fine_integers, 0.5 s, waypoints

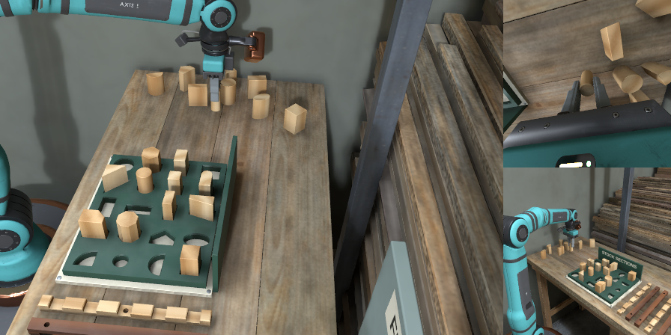R 597 214 78, 0 0 -100, 2 100 0, 24. Camera 695 -863 791, 0 75 -67, 100 3 4
59747,21401,7794,-342,-31408,8,2363

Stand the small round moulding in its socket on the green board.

56955,10749,12512,-351,-31411,-5,33
